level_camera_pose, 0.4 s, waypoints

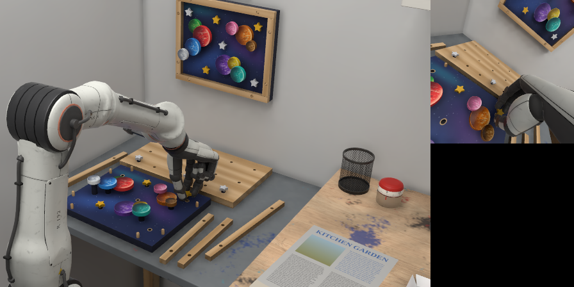R -49 833 1338, 0 100 -1, 54 1 84, 12, tips 21 50 176, 34 83 178, 8 83 178, -14 61 79, -31 60 72. Base. Camera 886, 2 46 89, 100 -3 0
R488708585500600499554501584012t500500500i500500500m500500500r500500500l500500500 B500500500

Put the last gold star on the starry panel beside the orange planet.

R488710584500600499554501584000t500507498i499496499m500496498l501500500
